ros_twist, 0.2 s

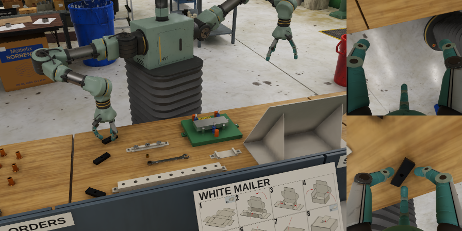R 229 -433 25, -1 0 -100, -98 -22 1, 48, tips 0 -32 147, 28 16 146, -27 16 147. L 375 476 235, 0 0 -100, 0 -100 0, 142, tips 0 82 147, 71 -41 147, -71 -41 147. Base. Camera 1321 -791 788, -72 46 -52, 56 83 -3

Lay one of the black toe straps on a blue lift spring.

right_twist: {linear: {x: 0.000, y: -0.001, z: -0.030}, angular: {x: 0.00, y: 0.00, z: 0.00}}
right_gripper: {position: 0.048}
right_thumb: {thumb_x: 0.000, thumb_y: 0.000, thumb_z: 0.000}
right_index: {index_x: 0.000, index_y: 0.000, index_z: 0.000}
right_middle: {middle_x: 0.000, middle_y: 0.000, middle_z: 0.000}
left_twist: {linear: {x: 0.000, y: 0.000, z: 0.000}, angular: {x: 0.00, y: 0.00, z: 0.00}}
left_gripper: {position: 0.142}
left_thumb: {thumb_x: 0.000, thumb_y: 0.000, thumb_z: 0.000}
left_index: {index_x: 0.000, index_y: 0.000, index_z: 0.000}
left_middle: {middle_x: 0.000, middle_y: 0.000, middle_z: 0.000}
cmd_vel: {linear: {x: 0.000, y: 0.000}, angular: {z: 0.00}}
